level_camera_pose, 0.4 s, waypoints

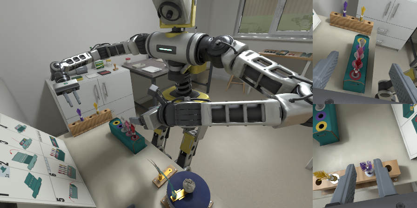R -438 352 648, 45 74 -49, -74 0 -67, 28. L -63 293 432, -64 42 65, 71 0 70, 80. Base. Camera 1294, -2 50 86, 100 4 0
R391588412545574451426500433028 L484573358436542565571500570080 B500500500

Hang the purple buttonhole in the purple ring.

R388589415545575451426500433028
